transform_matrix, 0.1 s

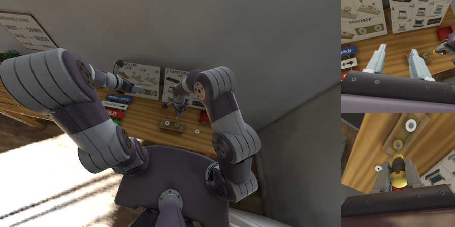R 407 48 222, 0 -1 -100, 70 71 0, 31. L 418 298 408, 61 -27 -74, -41 -91 0, 50. Base. Camera 8 15 877, 51 10 -86, 20 -98 0
right matrix: -0.710 0.705 -0.001 0.407 0.705 0.710 -0.006 0.048 -0.004 -0.005 -1.000 0.222; gripper: 0.031
left matrix: 0.677 -0.408 0.612 0.418 -0.305 -0.913 -0.271 0.298 0.669 -0.004 -0.743 0.408; gripper: 0.050
base: 0.000 0.000 0.000

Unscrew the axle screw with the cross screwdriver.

right matrix: -0.955 0.297 0.001 0.406 0.297 0.955 -0.007 0.048 -0.003 -0.006 -1.000 0.220; gripper: 0.021
left matrix: 0.676 -0.408 0.613 0.418 -0.306 -0.913 -0.270 0.298 0.670 -0.005 -0.742 0.408
